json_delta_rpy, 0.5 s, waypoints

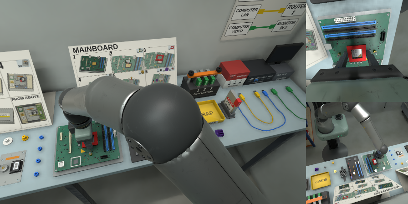R 497 371 36, 1 1 -100, -100 0 -1, 56. Base. Camera 135 258 668, 60 -20 -78, -24 -97 6

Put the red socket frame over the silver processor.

{"arm": {"position": {"x": 0.4, "y": 1.1, "z": -10.7}, "grip": 0.45}, "base": {"forward": -0.4, "left": 0.0, "turn_left": 0.0}}
